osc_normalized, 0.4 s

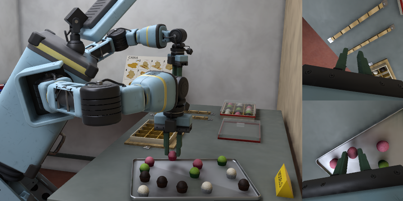R 446 -336 46, 0 0 -100, 91 -41 0, 26. L 590 304 172, 0 0 -100, 35 -94 0, 25. Base. Camera 221 -1430 458, 14 97 -22, 99 -14 1

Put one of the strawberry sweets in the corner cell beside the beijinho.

[0.000, 0.420, 0.213, 0.000, 0.000, 0.000, 0.54, 0.000, 0.000, 0.000, 0.000, 0.000, 0.000, 0.54, 0.000, 0.000, 0.000]
